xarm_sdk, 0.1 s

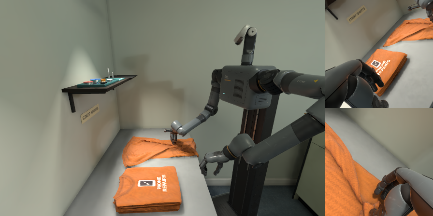R 406 -337 46, 1 0 -100, -25 -97 -1, 30, tips 17 23 123, 26 70 125, 6 70 125, -15 70 121. L 420 252 203, 7 -6 -100, -80 59 -9, 28, tips 17 -24 124, 26 -69 125, 6 -69 125, -15 -69 121. Base. Camera 808 785 722, -26 -92 -29, -96 27 -2
right.set_servo_cartesian([406.0, -336.9, 46.0, -179.7, -0.3, -14.2])
right.set_gripper_position(269)
right.move_thumb(17.1, 23.3, 123.3)
right.move_index(25.6, 70.1, 124.6)
right.move_middle(5.6, 70.2, 124.5)
right.move_ring(-14.7, 70.1, 121.0)
left.set_servo_cartesian([420.2, 252.1, 203.1, -175.0, -0.3, -126.5])
left.set_gripper_position(251)
left.move_thumb(16.7, -24.4, 123.7)
left.move_index(25.5, -68.9, 124.8)
left.move_middle(5.6, -69.4, 124.6)
left.move_ring(-14.6, -69.1, 120.6)
base.move(0.0, 0.0, 0.0)

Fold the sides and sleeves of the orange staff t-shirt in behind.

right.set_servo_cartesian([406.0, -337.4, 34.9, -179.5, -0.5, -14.1])
right.move_thumb(17.2, 23.2, 123.3)
right.move_index(25.4, 70.2, 124.6)
right.move_middle(5.6, 70.3, 124.5)
right.move_ring(-14.4, 70.2, 120.9)
left.set_servo_cartesian([419.9, 251.8, 203.2, -175.0, -0.3, -126.5])
left.set_gripper_position(250)
left.move_thumb(16.5, -23.6, 123.1)
left.move_index(25.2, -69.0, 124.2)
left.move_middle(5.6, -69.5, 124.6)
left.move_ring(-14.1, -69.2, 120.5)
base.move(-0.2, 0.0, 0.0)
